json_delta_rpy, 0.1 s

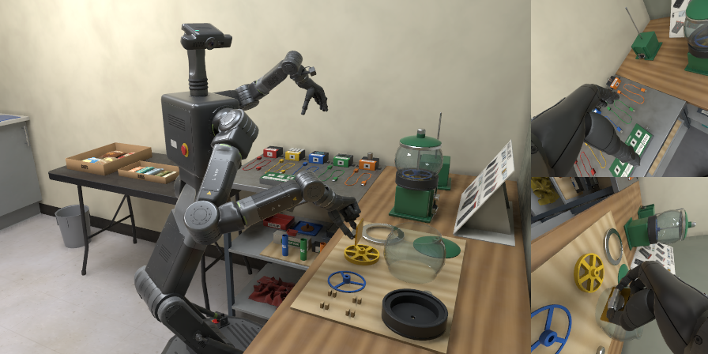R 212 -530 131, 30 -51 -81, 86 51 0, 22, tips 16 21 124, 17 72 126, 6 46 63, -10 42 56, -22 41 51. L 499 -7 384, 0 0 -100, -100 0 0, 96, tips 15 12 123, 21 -106 124, 4 -106 125, -13 -107 122, -28 -104 102. Base. Camera -639 -1348 718, 52 79 -33, 83 -56 -2

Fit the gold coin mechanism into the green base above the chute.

{"right": {"position": {"x": 0.4, "y": -0.2, "z": -0.2}, "grip": 0.08}, "left": {"position": {"x": 0.5, "y": 0.1, "z": -0.2}}, "base": {"forward": 10.0, "left": 1.9, "turn_left": 3.5}}
